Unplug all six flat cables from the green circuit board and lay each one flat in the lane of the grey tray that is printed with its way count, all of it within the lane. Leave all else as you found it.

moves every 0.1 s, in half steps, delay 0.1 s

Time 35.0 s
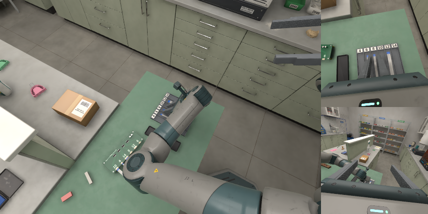C562 R584580350407529522522498597128e684634355 L516695353458587523549500587023e495633268

L465452412500504500500
L449474396498506499500
L437490386498508499500
L433496385498508499500
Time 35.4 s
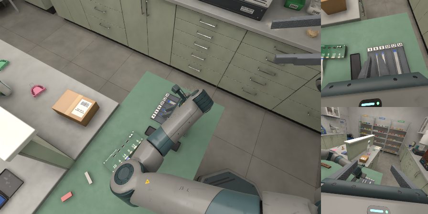C562 R584580350407529522522498597128e684634355 L512686341458587524550500586023e487626258

L431498385498508499500
L433498385499508498500
L433498385499508498500
L433496385499508498500
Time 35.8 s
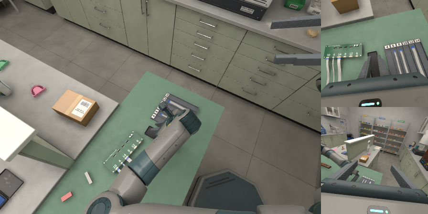C562 R584580349407529522522498597128e684634355 L500686321460588526555500584023e478613236

L431496385498508499500
L433496385498508499500
L435498388498508499500
L438502397
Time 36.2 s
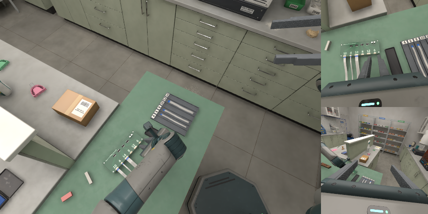C562 R584580349407529522522498597128e684634355 L488686302462588527559500581023e473593218

L444522423501504498500
L452542456
L460554485500502500500
L472552503
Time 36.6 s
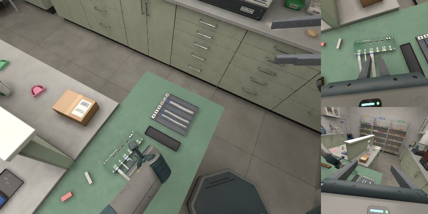C562 R584580349407529522522498597128e684634354 L478689288463588528561500579023e473577209

L481542509
L488530507
L495518505500500500500
hold
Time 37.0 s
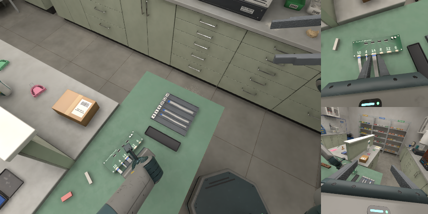C562 R584580350407529522522498597128e684634355 L473698289463589528561500579023e473583211

hold
hold
hold
L502496499500500500486
hold
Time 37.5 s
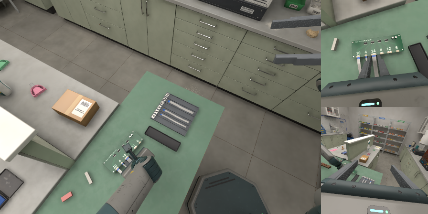C562 R584580349407529522522498597128e684634355 L473699290463589528561500579023e473584211

hold
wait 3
L507496496500500500490
L510496492
L515496490
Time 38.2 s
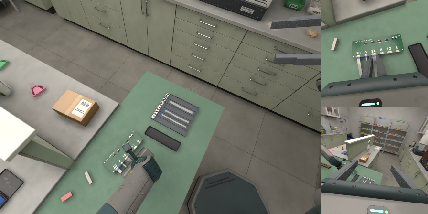C562 R584580349407529522522498597128e684634355 L473699290463589528561500579014e473584211

L521496485
L525492484
L523484483
L516474488
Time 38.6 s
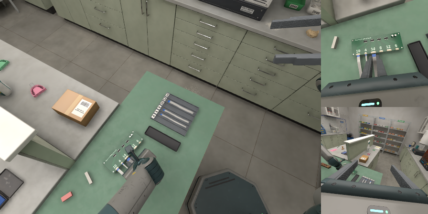C562 R584580350407529522522498597128e684634355 L475699288463589528561500579014e473583211

L510466492
L507470496
hold
hold
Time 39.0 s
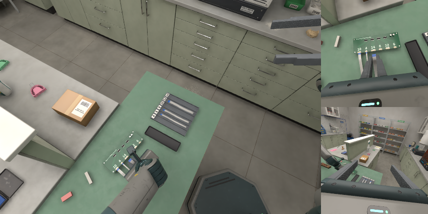C562 R584580350407529522522498597128e684634354 L477694287464589528561500579014e473579210

hold
hold
L503476497
L508452494
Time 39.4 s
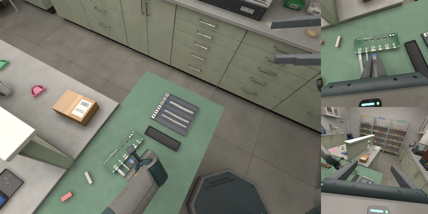C562 R584580349407529522522498597128e684634355 L477693286464589528561500579014e473579209

L514420495
L524404502
L541414532499498502500
L557442565501496502500
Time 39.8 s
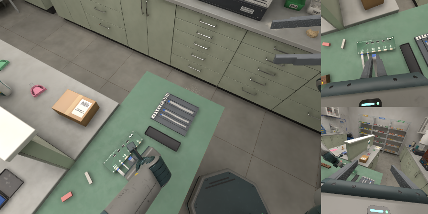C562 R584580349407529522522498597128e684634355 L479681287463589528561500579014e473571208

L567470592501494502500
L571488606501494502500
L572496610501492502500
L574498611
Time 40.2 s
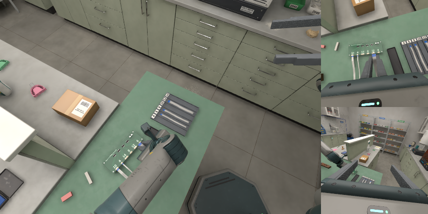C562 R584580350407529522523498597128e684634354 L490676302462588527559500581014e472585214

L574496611501494502500e528638623
L574496611501494502500
L574496611501492502500
L574498611501492502500
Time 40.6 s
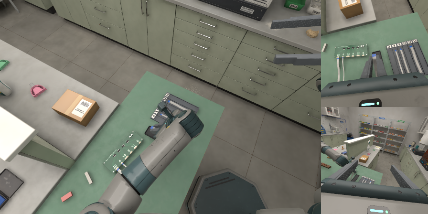C562 R584580349407529522523498597128e684634355 L502676320460588526555501583014e476609233

L574498611503494503500
L574496611503494503500
L575496609501494502500
L573496608501494502500
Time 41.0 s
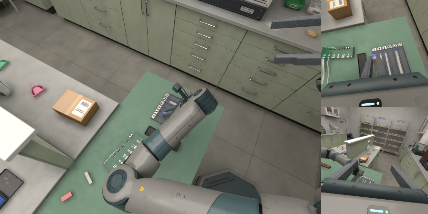C562 R584580350407529522523498597128e684634355 L514676340458587525552500585014e486624256

L572498604501494502500
L569498599501494502500
L563498591
L555500583
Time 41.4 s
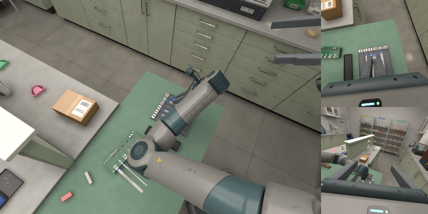C562 R584580350407529522523498597128e684634355 L526676357456587523548501587014e498631277

L539518564
L523538547
L502560533
L483570525
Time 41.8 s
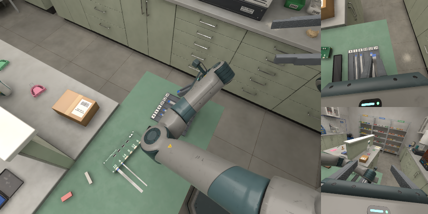C562 R584580350407529522523498597128e684634355 L532680368455587523548501588014e507632288

L474572520
L473566518
L478558513
L485548509
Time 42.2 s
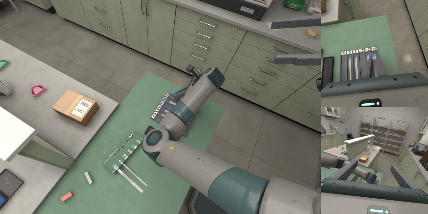C562 R584580350407529522523498597128e684634355 L528692372456587523548501588014e509635287

L493532504
hold
hold
hold
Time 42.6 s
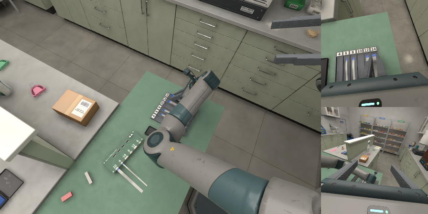C562 R584580350407529522522498597128e684634355 L526698373456586524548501588014e509637286

hold
hold
L502496499502500501510
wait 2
L501498498500500500500
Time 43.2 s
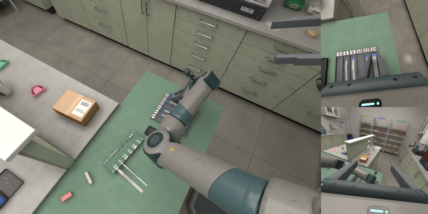C562 R584580350407529522522498597128e684634355 L526697373456586524548500588024e509637286

hold
hold
hold
L507478496500500500489
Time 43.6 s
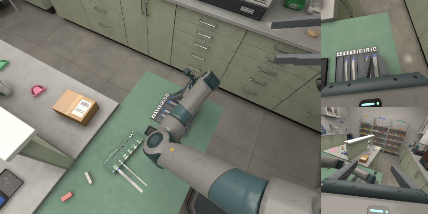C562 R584580350407529522522498597128e684634355 L526698373456586524548500588024e509637286

L511456489
L507438467
L493434442500502500500
L471452416498504499500
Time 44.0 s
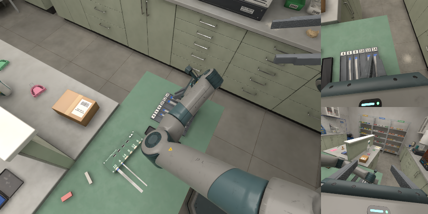C562 R584580350407529522522498597128e684634355 L527691371456586524548500587013e508636286

L450474398498506499500
L438492389
L433498385499504498500
L433498385499504498500
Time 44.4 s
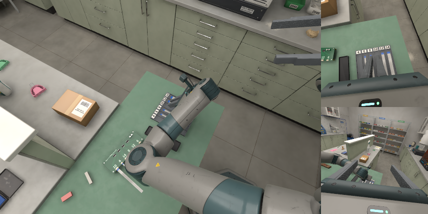C562 R584580349407529522522498597128e684634355 L519686354457587525551500586013e497632273

L433498385499506498500
L435498386498506499500
L435498388498506499500
L435498388
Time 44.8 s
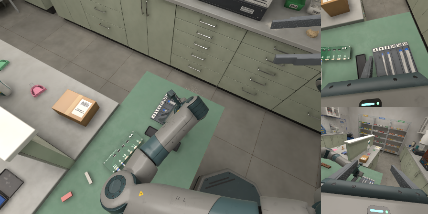C562 R584580349407529522522498597128e684634355 L507686335459587527554500584013e485624252

L435498388498504499500
L435496386499506498500
L435496386
L435496386499506498500
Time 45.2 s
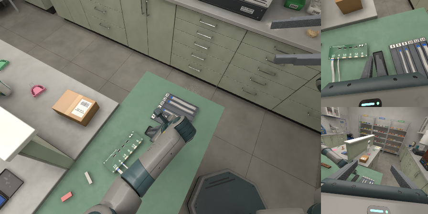C562 R584580349407529522522498597128e684634355 L495686316460588527556500583013e477610232

L436498388498506499500
L436498388498506499500
L436498388498506499500
L438498391499506498500
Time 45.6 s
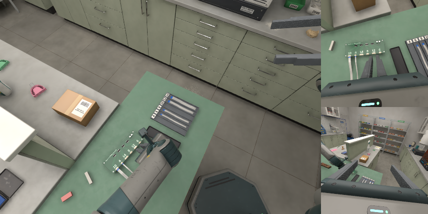C562 R584580349407529522522498597128e684634355 L484686297461588528559500581013e473590215

L441504402
L446522430
L454544463
L465552491
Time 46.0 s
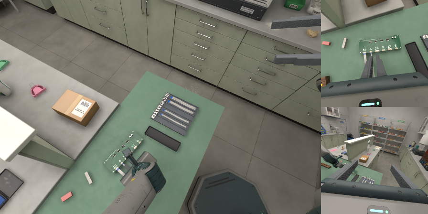C562 R584580349407529522522498597128e684634355 L474689283463588529561500579013e473571207

L474552504
L483540510
L490528508
L497516505
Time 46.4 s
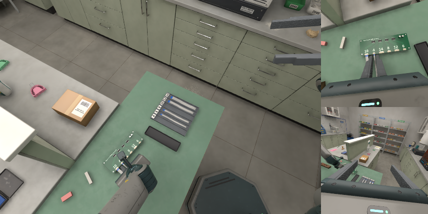C562 R584580350407529522522498597128e684634355 L469697283463589528561500579013e473576208

hold
hold
hold
L502498499500502500487
hold
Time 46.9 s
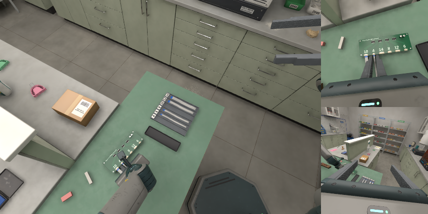C562 R584580349407529522522498597128e684634355 L468699284463588528561500579013e473578209

hold
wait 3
L505496497
L510496494
L515496490
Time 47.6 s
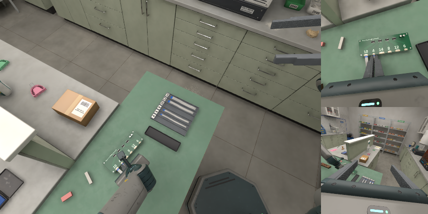C562 R584580350407529522522498597128e684634355 L468699283463589529562500579004e473578209

L518496486
L521492485
L516486486
L513474489
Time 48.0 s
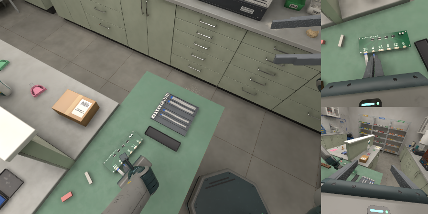C562 R584580349407529522522498597128e684634355 L471698282463588529562500579004e473577209

L511464490
L508468494
hold
hold
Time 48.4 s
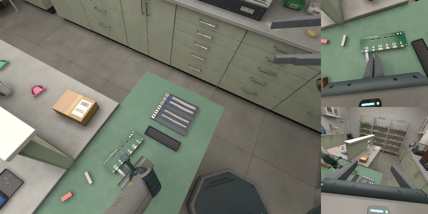C562 R584580350407529522522498597128e684634355 L473694280463589529562500579004e473573208

hold
hold
L505476497
L509450496
L516416496
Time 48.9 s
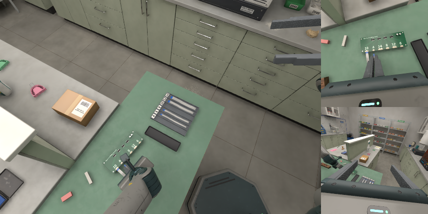C562 R584580350407529522522498597128e684634355 L473692280463588529562500579004e473572207

L526400505500498500500
L545414535500496500500
L563444568500492500500
L574474594500490500500
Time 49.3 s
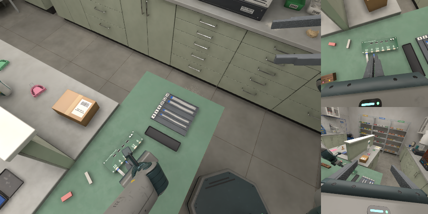C562 R584580349407529522523498597128e684634355 L478677283463588528561500580004e474562205

L577490607499490502500
L579496610501490502500
L581496610501490502500
L582496611501488502500e522666620
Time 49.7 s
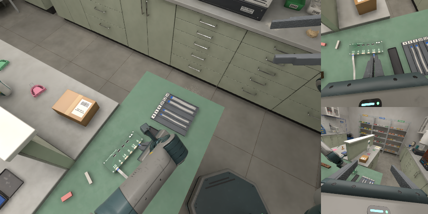C562 R583580350407529522522498597128e684634355 L490676301461588526556500583004e472585214

L582496611501488502500e533652633
L579496610501490502500
L576498603499490502500
L570498595
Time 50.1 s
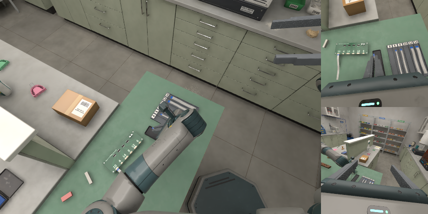C562 R584580350407529522523498597128e684634355 L503676319459588524550500587004e477612235

L562502585
L548516569
L532536552502500501500
L507558537
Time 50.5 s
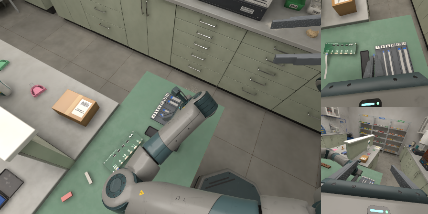C562 R584580350407529522523498597128e684634355 L513677334458588522548501588004e485625254

L487570527
L476574521
L475568518
L479560515
